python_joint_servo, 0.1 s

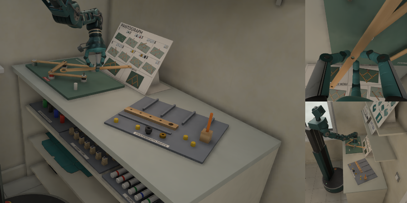R joints -60 43 44 -22 -112 -35, 354 410 881, 6 13 -99, -6 99 13, 26, tips 0 -25 153, 18 10 152, -15 9 152. Torso joints 761. Base. Camera 163 -1002 1393, 31 85 -43, 95 -28 12
arm.servo_j([-1.055, 0.746, 0.764, -0.378, -1.950, -0.613])
arm.gripper.move(0.026)
arm.move_thumb(0.000, -0.025, 0.153)
arm.move_index(0.018, 0.010, 0.152)
arm.move_middle(-0.015, 0.009, 0.152)
torso.move(0.761)
base.move(0.000, 0.000, 0.000)

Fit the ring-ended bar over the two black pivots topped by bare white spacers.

arm.servo_j([-1.090, 0.725, 0.810, -0.455, -1.941, -0.751])
arm.gripper.move(0.011)
arm.move_thumb(0.000, -0.020, 0.151)
arm.move_index(0.018, 0.006, 0.151)
arm.move_middle(-0.013, 0.005, 0.151)
